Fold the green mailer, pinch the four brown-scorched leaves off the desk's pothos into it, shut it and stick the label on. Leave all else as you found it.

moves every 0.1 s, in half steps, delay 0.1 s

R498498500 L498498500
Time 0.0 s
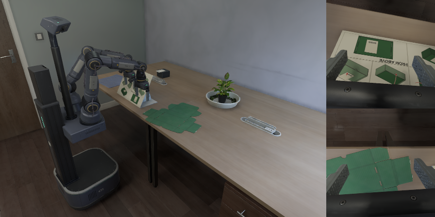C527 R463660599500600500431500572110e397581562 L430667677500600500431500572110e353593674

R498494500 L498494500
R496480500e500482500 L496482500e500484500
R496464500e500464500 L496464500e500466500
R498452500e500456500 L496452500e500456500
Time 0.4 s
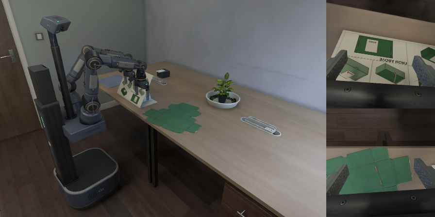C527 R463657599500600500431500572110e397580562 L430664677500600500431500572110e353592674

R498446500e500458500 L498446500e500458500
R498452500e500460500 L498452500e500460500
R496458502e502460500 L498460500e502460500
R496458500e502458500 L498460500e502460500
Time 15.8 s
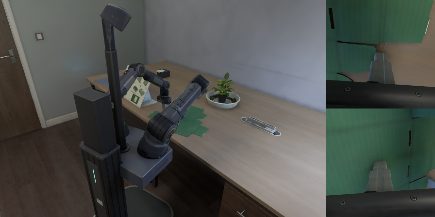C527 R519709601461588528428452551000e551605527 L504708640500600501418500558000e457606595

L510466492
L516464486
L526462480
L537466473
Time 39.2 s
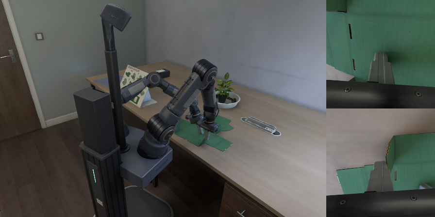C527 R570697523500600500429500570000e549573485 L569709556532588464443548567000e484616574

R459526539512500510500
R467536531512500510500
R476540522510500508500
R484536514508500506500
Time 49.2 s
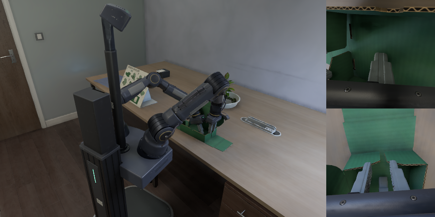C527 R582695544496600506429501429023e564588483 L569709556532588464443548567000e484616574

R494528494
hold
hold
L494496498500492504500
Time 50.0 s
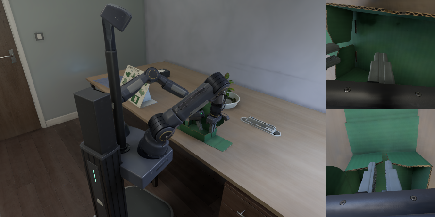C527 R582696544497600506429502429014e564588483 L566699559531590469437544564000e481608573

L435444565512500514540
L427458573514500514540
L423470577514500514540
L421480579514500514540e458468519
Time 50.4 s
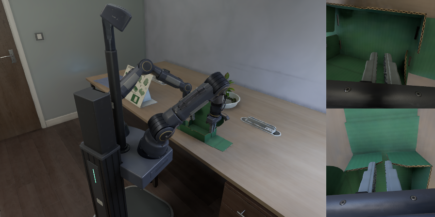C527 R582696544497600506429502429014e564588484 L553689571524594477434533567011e472595574

L420490581514500514540
L423504579514502514533
L421512579514502512500
L421516577512500512500
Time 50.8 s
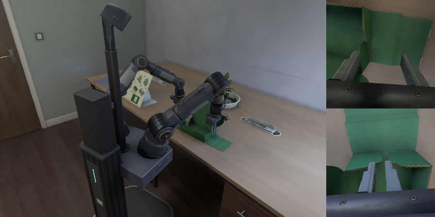C527 R582696544497600506429502429014e564588484 L534687591513598488431518570072e464589578

L423516577512500512500
L423520579512500512500
L425528575512500512500
L443550557510500508500
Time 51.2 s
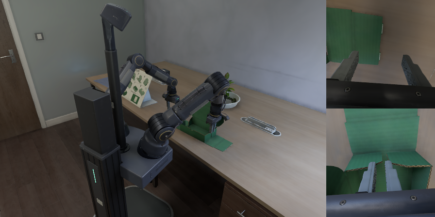C527 R582696544497600506429502429014e564588484 L517691608504600496430506571072e458587582

L463568535506500506500
L480550518
L496516504
hold
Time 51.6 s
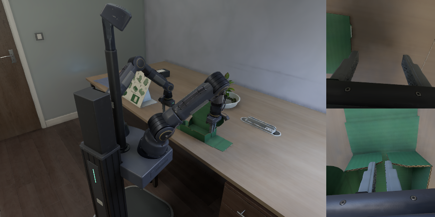C527 R582696544497600506429502429014e564588484 L510702615500600500430500571072e458592586

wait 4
L500498498
hold
hold
hold
L502528496
L504552496
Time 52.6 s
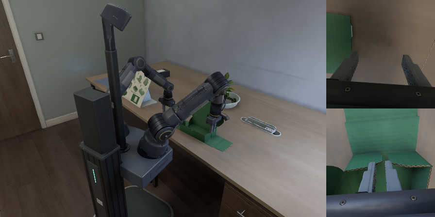C527 R582696544497600506429502429014e564588484 L510702615500600500430500571072e458592585

L504544496
L504524496
L506508492
L510506488
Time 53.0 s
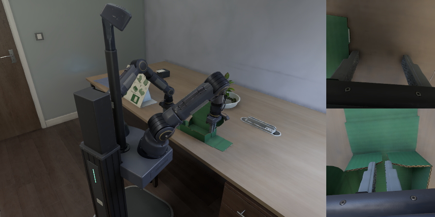C527 R582696544497600506429502429014e564588484 L511710614500600500430500571072e462597587

L510502486
L510496486
L504488492
L502480494
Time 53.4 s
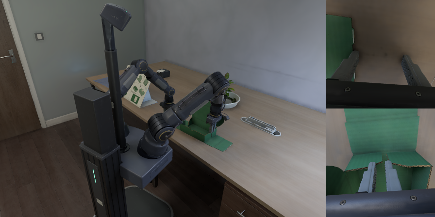C527 R582696544497600506429502429014e564588484 L512710613500600500430500571072e463597586

L506474492
L508468488498500498500
L514466484494500494500
L520466476488500488500
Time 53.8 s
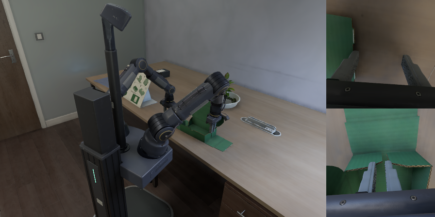C527 R582696544497600506429502429014e564588484 L513706612500600500430500571072e461594585

L531470469484500484500
L537476461484500484500
L547490451482500482500
L547510449482500484500
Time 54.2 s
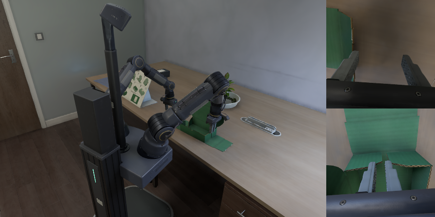C527 R582696544497600506429502430014e564588484 L518698607509599491430513571072e457592586

L527536470486500488500
L504550494492500492500
L500528500500500498500
L506488492508500506500
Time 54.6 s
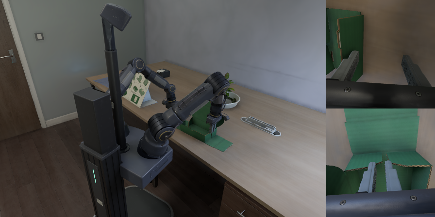C527 R582696544497600506429502430014e564588484 L524703601518597481432526569072e457598591

L514464484512500510500
L518458480514500512500
L522454474516500514500
L529454471516500516500
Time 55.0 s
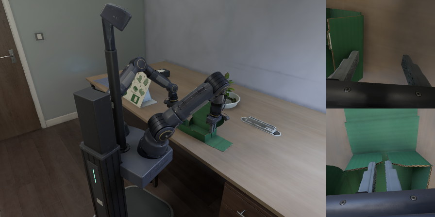C527 R582696544497600506429502430014e564588484 L525701600513598486431519570072e461593584

L533460467516500514500
L537466463514500512500
L543478463
L547488467504500502500
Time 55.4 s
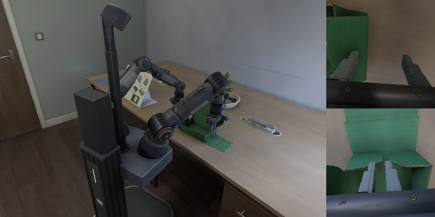C527 R582696544497600506429502430014e564588484 L532692593502600498430502571072e469590573

L547498469
L549504469
L546512475
L542520487502498498500
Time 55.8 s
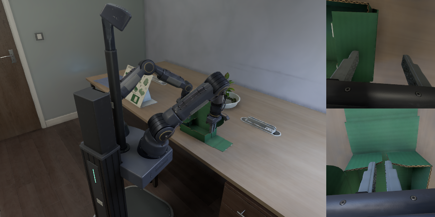C527 R582696544497600506429502430014e564588484 L542691585500600500430500571072e476594568

L528530501514498490500
L514536510526500480500
L504538516534500477500
L504536516534500477460
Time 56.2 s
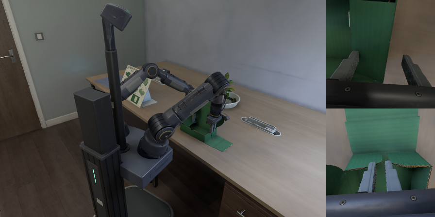C527 R582696544497600506429502430015e564588484 L549697585507599509430498571072e481596563

L502526510534502479460
L500514506536504479460
L496506502536504481460
L492502504534504483464
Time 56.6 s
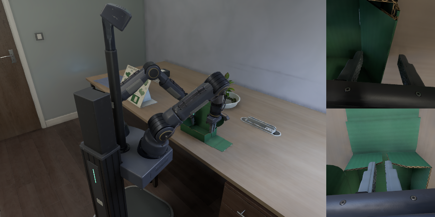C527 R582696544497600506429502429015e564588484 L550702587524591534430492571051e485593548

L492502506534504483500
L494502504532504483500
R494514494 L500510496522500488500
R494504494 L502520498
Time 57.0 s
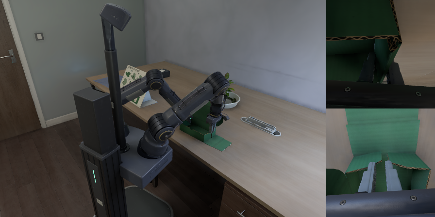C527 R582696544497600507429503429015e564588484 L549702587537576553431484571017e490599520

R494504496 L500530498
R496506498 L500540496
L500542498
L498548498
